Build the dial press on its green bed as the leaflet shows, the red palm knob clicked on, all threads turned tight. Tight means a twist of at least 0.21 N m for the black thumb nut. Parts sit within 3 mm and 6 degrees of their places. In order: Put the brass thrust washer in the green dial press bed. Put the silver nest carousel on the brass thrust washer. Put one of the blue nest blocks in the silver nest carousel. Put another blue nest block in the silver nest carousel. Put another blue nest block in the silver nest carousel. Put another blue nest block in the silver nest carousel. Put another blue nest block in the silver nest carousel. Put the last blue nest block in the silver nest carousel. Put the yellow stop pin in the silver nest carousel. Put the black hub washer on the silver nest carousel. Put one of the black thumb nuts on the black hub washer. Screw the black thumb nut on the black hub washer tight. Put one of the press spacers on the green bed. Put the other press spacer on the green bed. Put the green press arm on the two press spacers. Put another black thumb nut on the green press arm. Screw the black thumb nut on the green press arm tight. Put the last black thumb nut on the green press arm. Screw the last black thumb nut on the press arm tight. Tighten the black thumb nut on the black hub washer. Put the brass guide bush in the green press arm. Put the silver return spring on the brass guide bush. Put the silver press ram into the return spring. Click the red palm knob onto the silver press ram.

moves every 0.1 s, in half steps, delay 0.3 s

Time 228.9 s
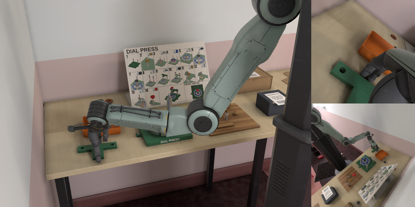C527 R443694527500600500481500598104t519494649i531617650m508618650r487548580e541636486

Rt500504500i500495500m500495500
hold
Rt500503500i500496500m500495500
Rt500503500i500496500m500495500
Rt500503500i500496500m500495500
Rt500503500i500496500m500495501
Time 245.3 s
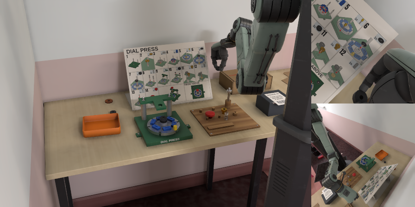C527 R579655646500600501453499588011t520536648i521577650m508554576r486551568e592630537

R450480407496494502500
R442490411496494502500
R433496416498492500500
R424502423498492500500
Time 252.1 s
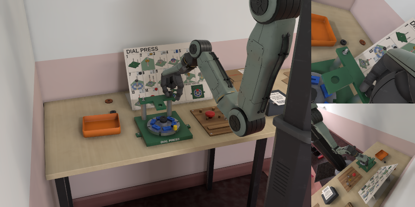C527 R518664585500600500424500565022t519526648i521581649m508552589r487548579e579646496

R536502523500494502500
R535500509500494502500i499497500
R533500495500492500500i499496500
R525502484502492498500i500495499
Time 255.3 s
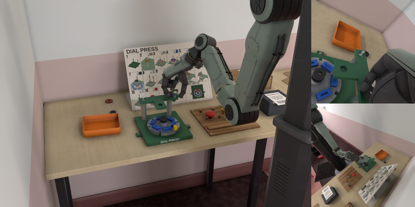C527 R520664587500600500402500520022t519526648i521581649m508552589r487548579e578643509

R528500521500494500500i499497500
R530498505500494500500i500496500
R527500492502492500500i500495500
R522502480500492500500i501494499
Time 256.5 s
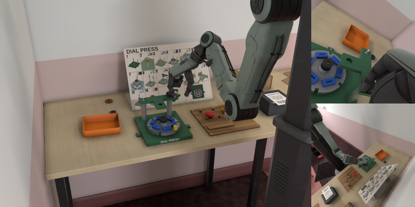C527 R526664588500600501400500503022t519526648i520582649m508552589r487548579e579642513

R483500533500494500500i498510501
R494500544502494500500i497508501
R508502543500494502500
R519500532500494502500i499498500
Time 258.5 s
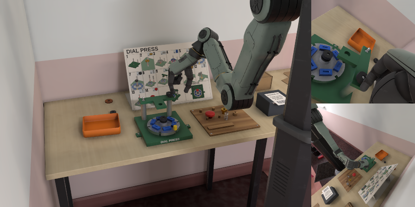C527 R528664596499600501401499485022t519526648i520581650m508552589r487548579e577637524

R471504485i499510501
R470504501i498511500
R471502513i498509500
R478500526
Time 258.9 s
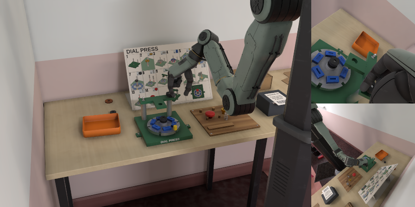C527 R526664589499600501401500484022t519526648i520582650m508552589r487548579e577640518

R489500533
R501500532i499498500
R512500527500500500500i500495500
R521500518i500494500
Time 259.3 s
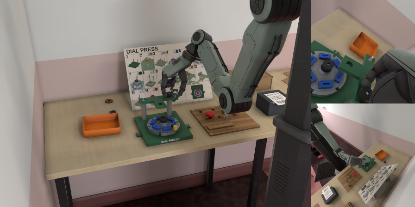C527 R520665592500600500401500484028t519526648i519594650m508552589r487548579e575638521

R525500508i500494500
R529502494i501493499
R529500487i501493499
R523498490
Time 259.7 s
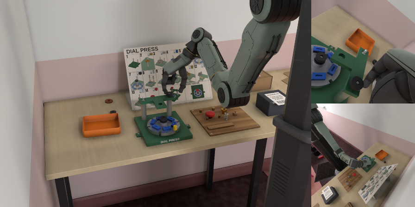C527 R522665599500600500401500484028t519526648i519592650m508552589r487548579e575636527

R510496499i501494499
R485496507i500497500
R463498507i500501500
R458502494i499502501
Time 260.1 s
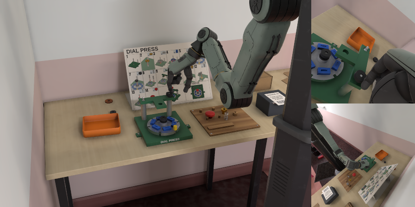C527 R527664598500600500401500485024t519526648i520586650m508552589r487548579e577636525

R462500479i499503500
R471502465i500502500
R481506460
R492506473
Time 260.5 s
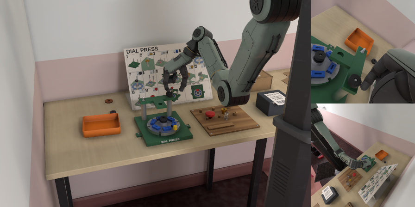C527 R521664599500600500401500484024t519526648i520585650m508552589r487548579e574635527

R499504492
hold
hold
hold
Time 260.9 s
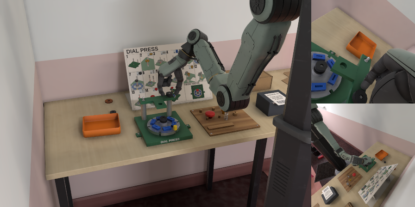C527 R516665593500600500401500484025t519526648i520587650m508552589r487548579e573637523

R504500498
R514500499
R524500504
R521500516
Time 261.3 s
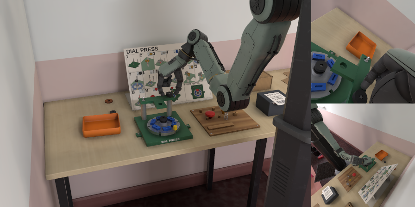C527 R516665593500600500401500484025t519526648i520587650m508552589r487548579e573637523

R514500525i500498500
R518500526i500495500
R524500520i500493500
R530500507
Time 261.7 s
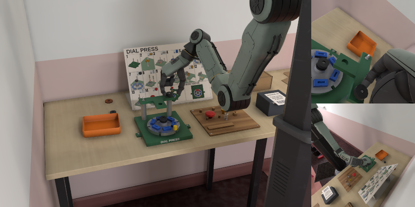C527 R519665595500600500401500484027t519526648i520591650m508552589r487548579e574637524

R531500491i500492499
R528500476i501493499
R521502466i501493499
R508502459
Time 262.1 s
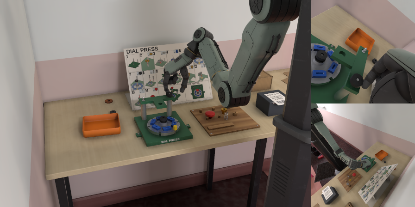C527 R523665599500600500401500484026t519526648i519590650m508552589r487548579e575636526

R498504460i499502500
R485504467i499505501
R478502476i499505501
R479496484i499508501
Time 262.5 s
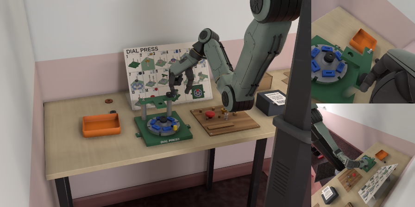C527 R528664594499600500401499485021t519526648i520579649m508552589r487548579e578638522

R481494492i499508501
R465500511i499506500
R453506530
R468504525i499502500
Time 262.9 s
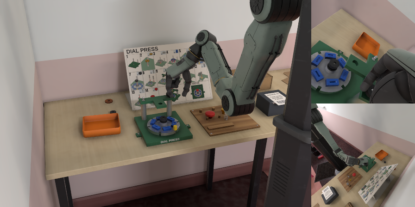C527 R524664589500600500401500484023t519526648i520584650m508552589r487548579e577640518

R489502507i500499500
Ri500497500
hold
hold
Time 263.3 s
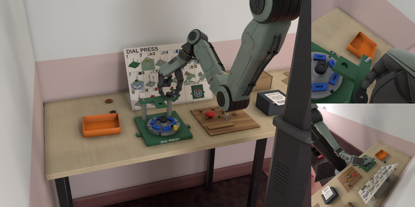C527 R516665593500600500401500484026t519526648i519589650m508552589r487548579e573637523

Ri500499500
hold
R502502498
hold
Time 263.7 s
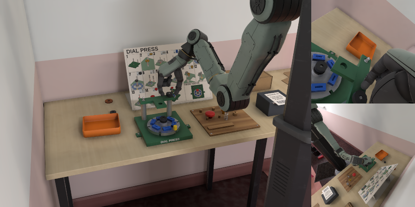C527 R516665593500600500401500484025t519526648i519587650m508552589r487548579e573637523

hold
Rt500501500i500498500
Rt500504500i500495500
hold
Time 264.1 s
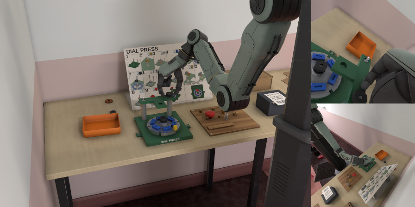C527 R516665593500600500401500484025t519526648i519587650m508552589r487548579e573637523

Rt500504500i501495500
Rt500504500i501495500
Ri501495500
Rt500504500i500495500
Rt500504500i500495500
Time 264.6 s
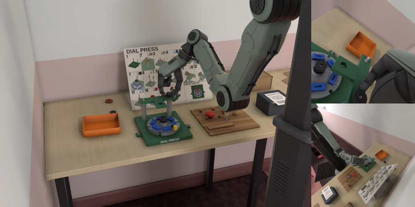C527 R516665593500600500401500484018t519530648i520582650m508552589r487548579e573637523

Rt500504500i500499500
Rt500504499i501493498
Rt502517495i503480494m500500497r500500497
Rt503529490i505469488m500499496r500500496
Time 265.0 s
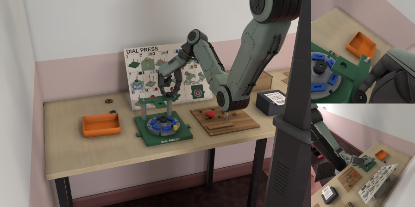C527 R516665593500600500401500484012t519534649i520578651m508552589r487548579e573637523

R502502498500504500500t503533487i506466485
R502500498500524500500t504534487i507466485m500500496r500500497
R502500498500544500500m500500496r500500497
R502500498502552500500m500500496r500500497
R502500498502554500500m500500496r500501497
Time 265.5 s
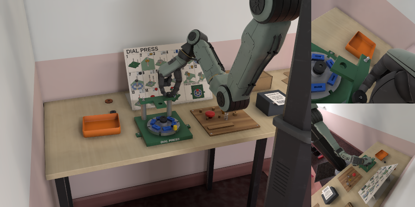C527 R516665593500600500401500488009t519536648i521576650m508551586r487548576e573637522

R502500498500554500500m500500496r500501497
R502500498500554500500
R502500498502554500500i506466486m500501497r500501497
R502500498502554500500
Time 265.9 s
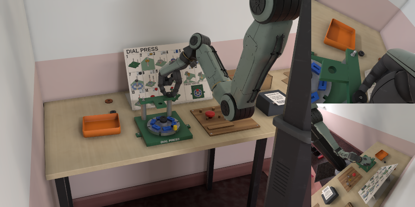C527 R516665593500600500404500528009t518536648i521576650m508552580r487549572e575641513

R502500498502554500500
R500500498500554500500t507534487m500501499r500502499
R502500498500554500500
R502500498502554500500t511534487
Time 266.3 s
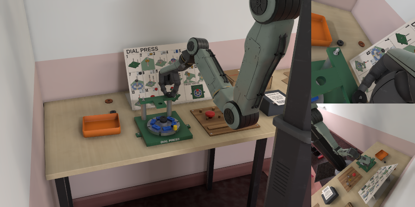C527 R516665593500600500424500565009t517536648i523575650m509553577r487550569e577644504

R502500498502554500500
R500500498500552500500
R500500498500554500500
R500500498500554500500t512534487
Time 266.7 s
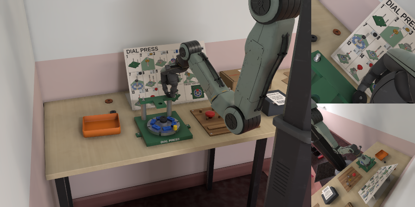C527 R516665593500600500457500590010t515536648i524575650m508554576r487552568e576645498

R500500498500554500500
R500500498500554500500t515534486
R502500498498554500500
R502500498498556500500
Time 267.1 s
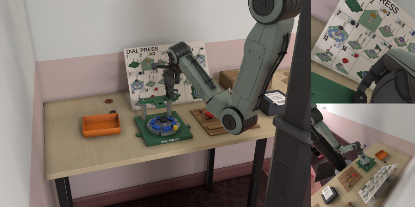C527 R516665593499600500496500600009t514536648i524575650m508554576r487552568e574645498

R500500498498556498500t517535486
R500500498498556498500
R500500498498556500500
R500500498498552500500t521535486
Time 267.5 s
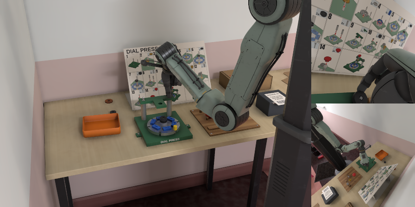C527 R516665593499600501537500593009t513535648i525574650m508554576r487552568e567643502

R502500498500532500500
R502500498500512500500t525535486
hold
R500500498498504500500t526536485
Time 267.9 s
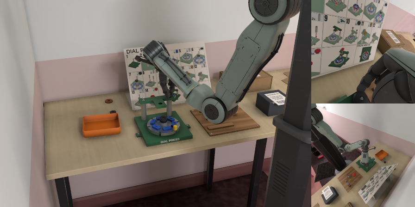C527 R516665593500600501568500573009t509536647i525574650m508554576r487552568e559640508

hold
Rt518528491i501473489
Rt507510498i499491497
Rt500499500i499500500
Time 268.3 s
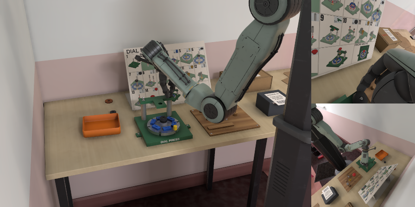C527 R516665593500600501570500572009t510536647i525574650m508554576r487552568e558639508

Ri499501500
Rt502499500i500501500
Rt502499500i499501500
Rt502498500i499503500
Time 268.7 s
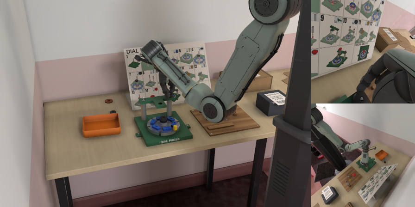C527 R516665593500600501570500571011t508534647i526575650m508554576r487552568e558639509

Rt505494501i498507500m500499504r500498503
Rt508492501i498510499m500499508r500499506
Rt507495501i495507499m500498509r500499506
Rt505499501i496503500m499500507r500499507
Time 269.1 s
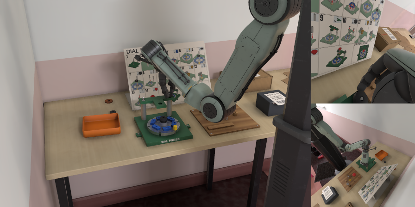C527 R516665593500600500571500571015t509532647i525578651m508554576r487552568e557639509

Rm499500505r500498505
R502500498500494500500t502501500i499499500m500501504r500498505
R502500498500464500500
R502502496500432500500
